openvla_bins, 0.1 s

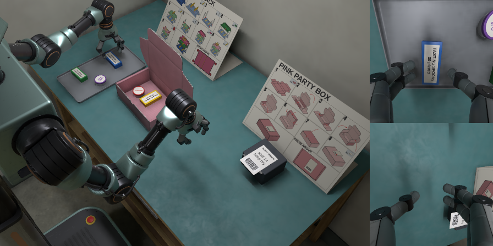R 34 43 1320, 19 41 89, 74 -65 14, 40, tips 0 -29 145, 12 28 146, -12 28 146. L -332 -321 1738, 0 62 79, -80 48 -37, 56, tips 0 37 146, 12 -36 147, -12 -36 147. Base. Camera 1231, 0 -62 -79

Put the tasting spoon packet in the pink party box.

128 128 128 128 128 128 82 128 128 128 128 128 128 128 128 128 128 134 136 128 128 128 113 128 128 128 128 128 128 128 128 128 128 128 128
